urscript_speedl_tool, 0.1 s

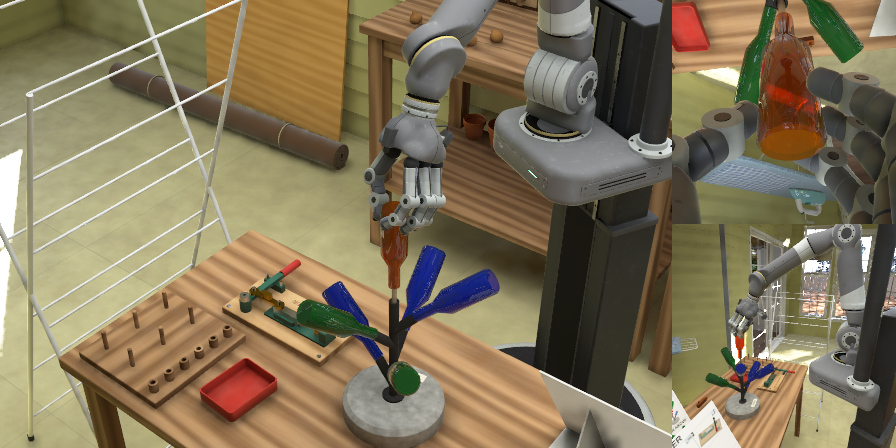R 69 919 1325, -25 92 -31, 66 -7 -75, 40, tips 0 -29 175, 30 24 177, 0 34 179, -30 16 175. Base. Camera 1388, -2 58 82, 100 3 0

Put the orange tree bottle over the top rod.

speedl(in_tool([0.042, -0.011, 0.091, 0.00, 0.00, 0.00]), a=5)
rq_move(213)
set_thumb([0.000, 0.000, 0.000])
set_index([0.000, 0.000, 0.000])
set_middle([0.000, 0.000, 0.000])
set_ring([0.000, 0.000, 0.000])
set_base([0.000, 0.000, 0.00])
